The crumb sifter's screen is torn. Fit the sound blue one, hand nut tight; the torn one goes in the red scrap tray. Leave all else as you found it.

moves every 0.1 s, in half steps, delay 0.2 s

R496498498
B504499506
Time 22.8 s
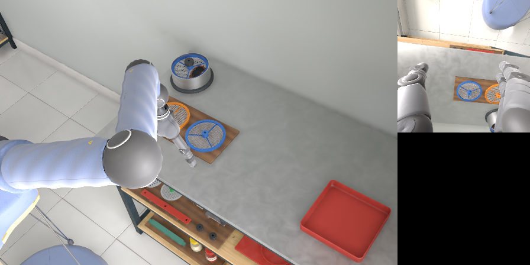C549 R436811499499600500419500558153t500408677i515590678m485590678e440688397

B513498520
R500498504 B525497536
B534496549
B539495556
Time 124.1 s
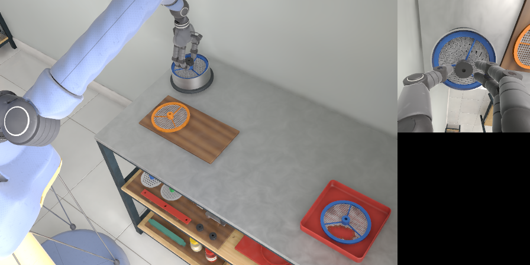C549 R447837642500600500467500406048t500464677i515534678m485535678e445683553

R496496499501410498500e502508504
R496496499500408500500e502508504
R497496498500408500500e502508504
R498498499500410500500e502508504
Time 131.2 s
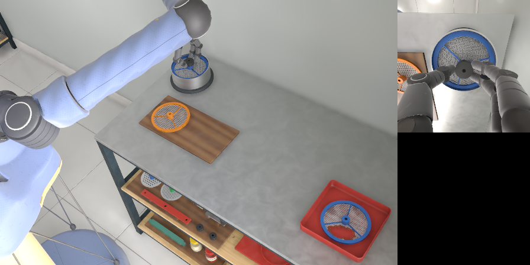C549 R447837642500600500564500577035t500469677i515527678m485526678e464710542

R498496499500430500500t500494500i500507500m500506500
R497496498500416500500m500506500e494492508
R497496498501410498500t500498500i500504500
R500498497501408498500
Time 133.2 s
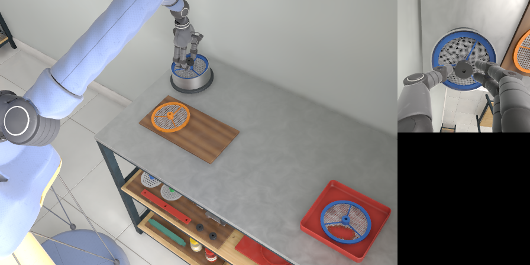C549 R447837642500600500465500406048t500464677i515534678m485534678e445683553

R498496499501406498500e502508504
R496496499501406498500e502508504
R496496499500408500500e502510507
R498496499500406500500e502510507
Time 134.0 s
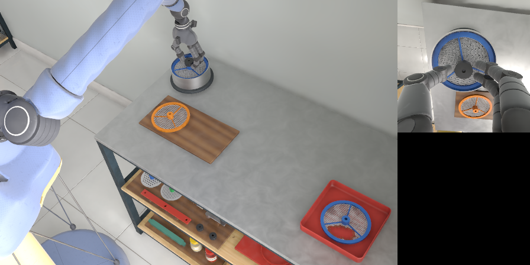C549 R447837642500600500589500455048t500464677i515534678m485534678e445683553

R498496499500406500500e504510505
R498496499500428500500e502508504
R497496498500468500500
R496496499
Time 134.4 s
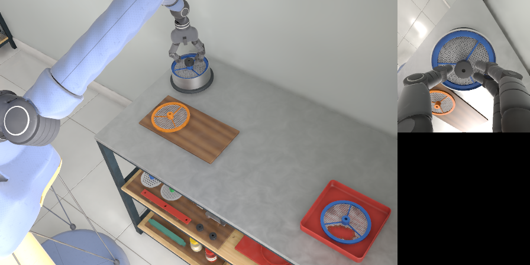C549 R447837642500600500598500519048t500464677i515534678m485534678e445683553

hold
hold
Rt500509500i500492500m500493501e510514500
Rt500503499i500498500m500499500
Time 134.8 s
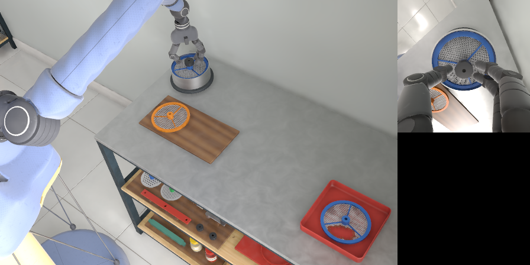C549 R447837642500600500598500522048t500464677i515534678m485534678e445683553

R498498499500504500500t500513496i500491498m500491498e510516500
Rt500501500i500495500m500495500e507514500
R497496500501506498500t500499501
R497496500501516498500t500501500i500499500m500500501
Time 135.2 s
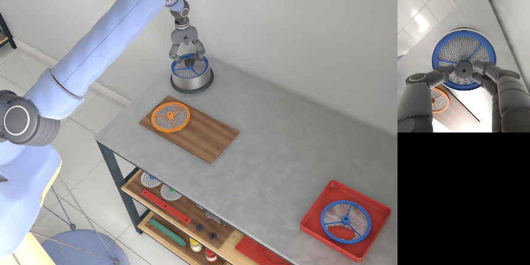C549 R447837642500600500598501520035t500470676i515527677m485527677e447685552

R498498499500550500500t500515495i500492497m500492497
R498498499500584500500t500526490i500484494m500483494e527538490
R498498499500598500500t500529488i500480493m500479492
R498496499500600500500m500480493
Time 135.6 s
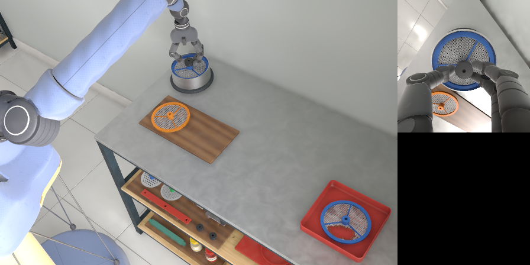C549 R447837642500600500599500483032t500471676i515526677m485526677e450688550

R498496499500600500500t500529488i500479493m500479492e526538489
R498496499500598500500i500480493m500479493
R500496497500596500500
R497496498500596500500e522538491
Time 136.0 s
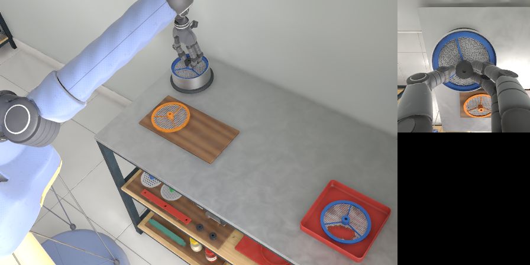C549 R447837642500600500559500419031t500472675i515525677m485525677e455695547

R497496498502596501500
R497496498502596501500
R497496498500596500500e515534496
R497496498500596500500
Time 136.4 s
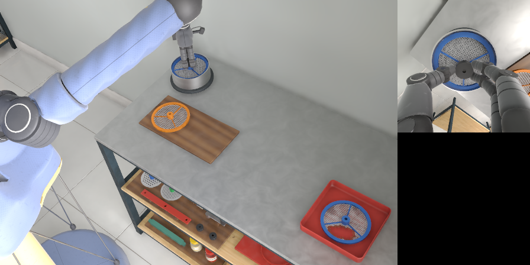C549 R447837642500600500479500402031t500472676i515525677m485525677e460701545

R497496498500594500500
R495496496500594500500e514536498
R494496498500596500500
R496496499502594501500
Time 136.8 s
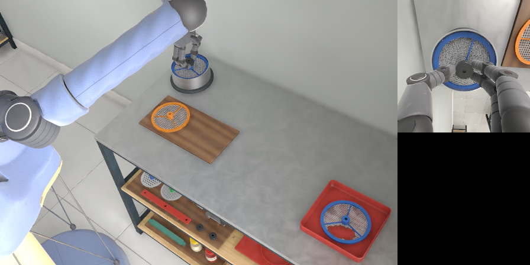C549 R447837642500600500424500435031t500471676i515525677m485525677e463708543

R494496498500592500500
R494496498500592500500
R496496499500592500500
R496496499500584500500e499504504
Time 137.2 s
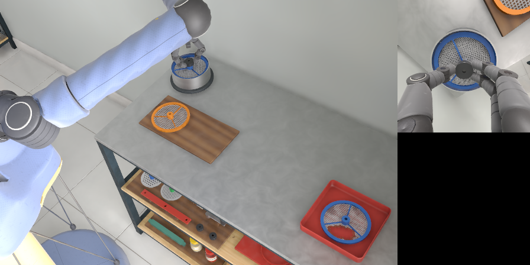C549 R447837642500600500400500502031t500472676i515525677m485525677e465712542

R494496501500564500500e489480512
R494496501500546500500e482466514
R494496501500538500500e480464513
R496496499500538500500
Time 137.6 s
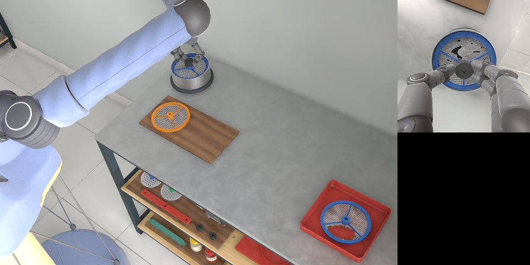C549 R447837641500600500414500551031t500472676i515525677m485525677e463708543

R496496499500538500500
R496496499500538500500
R494496501501538498500
R496496502501538498500
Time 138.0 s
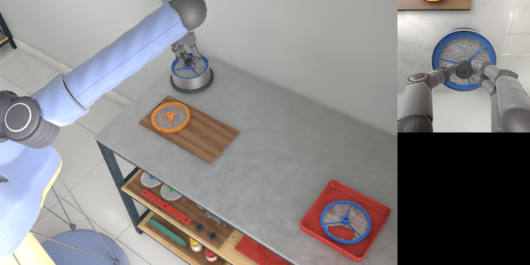C549 R447837641500600500435500576031t500472675i515525677m485525677e462706543

R496496502500538500500e498500506
R499496502500540500500e491486508
R499496502500540500500i500483494m500479492
R499496502500536500500
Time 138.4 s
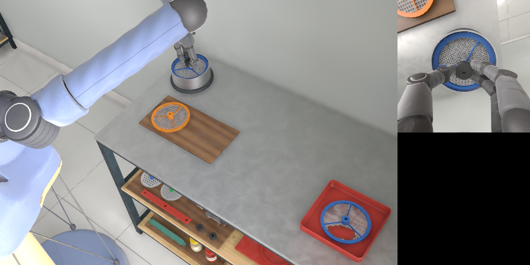C549 R447837641500600500457500590030t500472675i515523677m485525677e461705544

R499496502502526501500
R499496502503518500500
R499496502501514498500
R499496502500514500500
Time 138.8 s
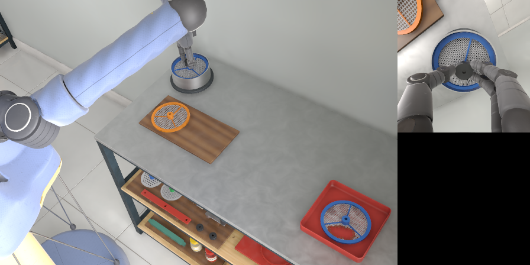C549 R447837641500600500475500597030t500472675i515523677m485525677e462706543

R498496499500498500500
R498496499
hold
hold
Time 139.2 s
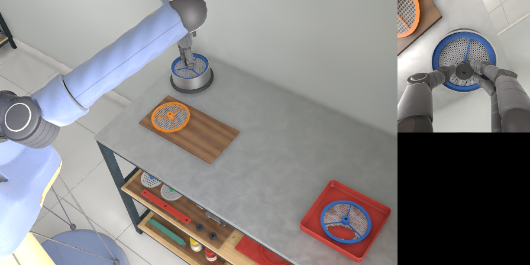C549 R447837641500600500476500597030t500472675i515523677m485526677e462706543

hold
R497496500500496500500t500522492i500486496m500482494
R497496500500490500500t500509498i500495499m500493498
R498496499501490498500t500499500i500501500m500501500
R498496499501492498500t500498500i500502500m500502500
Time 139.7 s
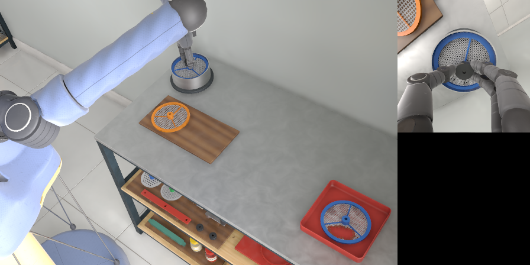C549 R447837641499600500473500596031t500472676i515524677m485526677e462705543

R498496499500494500500t500497500i500503500m500503500
R498492499t500497500i500503500m500504500
R498480499t500488500i500513500m500512500
R497464498t500481500i500521500m500519500
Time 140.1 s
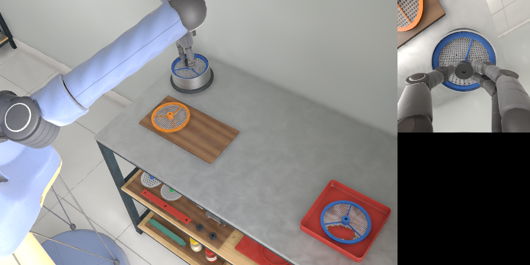C549 R447837641500600500469500595038t500468676i515527677m485529678e462705543

R495446496t500478500i500525500m500523500
R492434494
R482430484i500509500e499476482
R470432473m500503500e501476476
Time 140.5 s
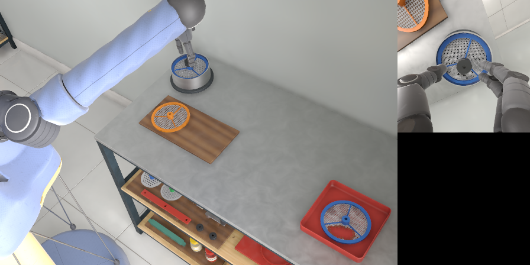C549 R446826641500600501468499595084t500446676i515552678m485552678e461699540

R459436462e502474471
R452444457
R456454459e490460477
R461462466e485456484
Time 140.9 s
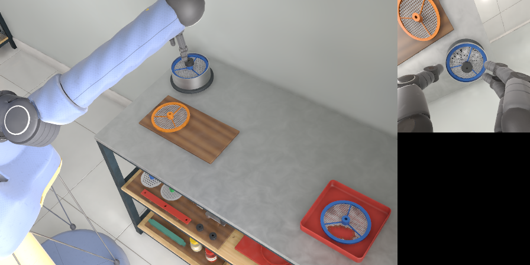C549 R438813633500600501469499595089t500443676i515555678m485555678e462692532

R471470476
R484482485
R492492494
hold
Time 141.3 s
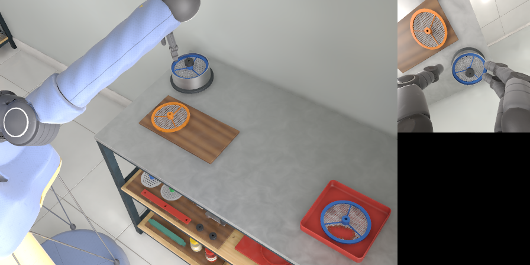C549 R432807628500600501469499595089t500443676i515555678m485555678e460685528

hold
hold
hold
R497496498
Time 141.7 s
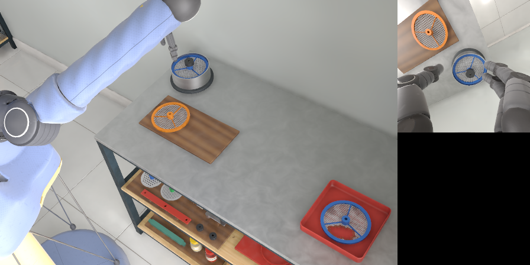C549 R432807628500600500469500595089t500443676i515555678m485555678e460685528

hold
hold
hold
hold
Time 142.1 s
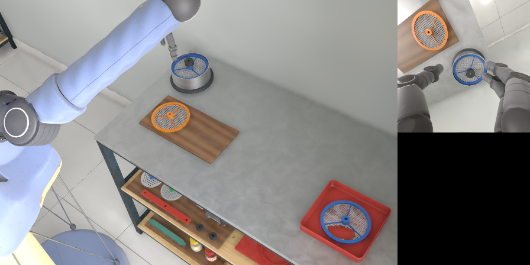C549 R432807627500600500468500595089t500443676i515555678m485555678e460685528

hold
hold
hold
hold
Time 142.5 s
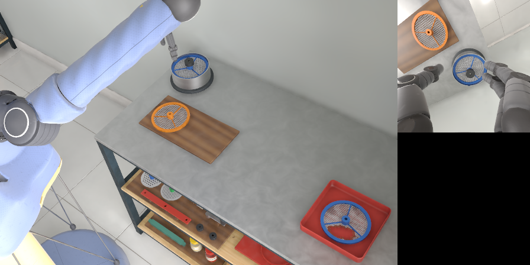C549 R432807627500600500468500595089t500443676i515555678m485555678e460685528

done
